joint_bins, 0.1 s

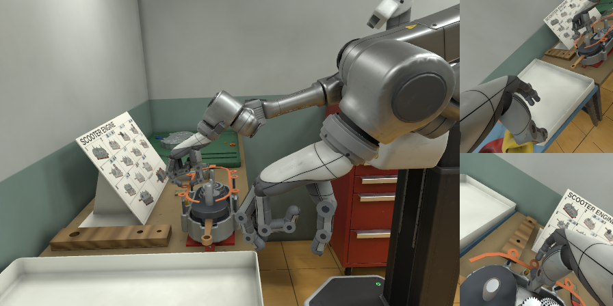R joints 77 11 -65 90 38 -93 91, 660 169 906, 1 12 -99, 100 -5 0, 8, tips 17 34 122, 18 70 124, 7 48 71, -11 45 63. L joints 28 129 -43 112 137 -35 -24, 459 599 1002, 0 0 -100, -97 25 0, 58, tips 13 -14 134, 26 -88 135, 7 -88 135, -11 -44 71. Torso joints 612. Base. Camera 527 974 1243, 1 -96 -30, -100 0 -4

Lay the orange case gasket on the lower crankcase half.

128 128 128 127 128 128 128 0 128 128 128 128 128 128 128 128 128 128 128 128 128 128 128 128 128 128 128 144 128 128 128 128 128 128 128 128 128 128 128 128 128 128 128 128
